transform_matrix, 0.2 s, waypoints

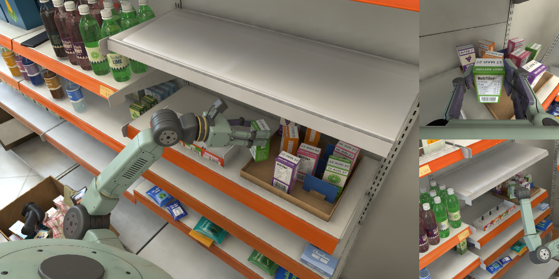R 700 -139 890, 45 -85 -28, -88 -47 0, 51. Base. Camera 70 -172 1417, 72 19 -67, 22 -97 -4
matrix: 0.131 -0.884 0.450 0.700 -0.249 -0.468 -0.848 -0.139 0.960 -0.001 -0.282 0.890; gripper: 0.051
base: 0.000 0.000 0.000

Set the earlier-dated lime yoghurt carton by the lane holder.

matrix: 0.117 -0.896 0.429 0.746 -0.238 -0.445 -0.863 -0.117 0.964 -0.001 -0.265 0.893; gripper: 0.049
